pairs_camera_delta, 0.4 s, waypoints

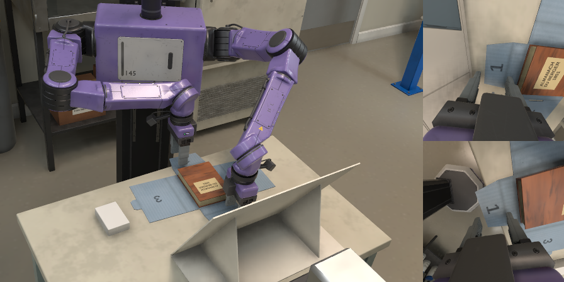R -99 43 1613, -8 83 55, 40 53 -75, 56. L 66 189 1443, -13 77 62, -39 -61 69, 56. Camera 1010, 10 -81 -58

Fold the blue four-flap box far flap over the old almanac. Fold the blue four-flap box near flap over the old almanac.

R: position x=+0 y=+9 z=+4 rotation rx=-2.9 ry=+0.5 rz=-1.2 grip=-1 | L: position x=-5 y=+9 z=+9 rotation rx=-0.4 ry=+0.2 rz=-0.3
